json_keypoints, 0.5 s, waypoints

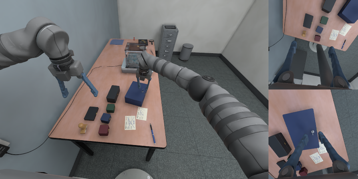R 672 -2 130, 10 -2 -99, -24 -97 0, 40. L 397 289 326, 0 0 -100, 15 -99 0, 124. Camera 100 8 688, 69 7 -72, 10 -99 0
{"right": {"points": [660.0, 1.2, 249.8, 679.1, 27.4, 130.5, 664.6, -30.9, 130.5]}, "left": {"points": [397.5, 289.4, 446.4, 408.0, 218.2, 326.5, 386.9, 360.6, 326.4]}}

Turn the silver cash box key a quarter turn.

{"right": {"points": [630.8, -9.9, 326.2, 649.6, 16.1, 206.7, 634.9, -42.1, 206.8]}, "left": {"points": [397.3, 289.2, 446.5, 407.9, 218.0, 326.5, 386.8, 360.5, 326.5]}}
